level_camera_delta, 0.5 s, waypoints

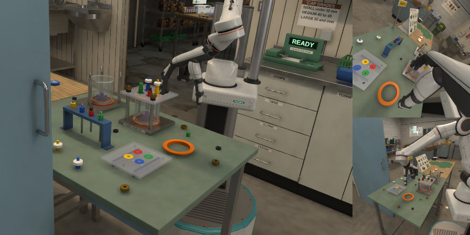R 62 396 1218, -1 100 2, -85 -1 53, 126, tips 21 -7 177, 34 140 178, 9 140 178, -14 57 94, -30 55 85. Base. Camera 611, 4 37 93, 99 -11 0

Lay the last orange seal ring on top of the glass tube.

R514653485499500499499i500500500m500500500r500500500l500501499 B500500500
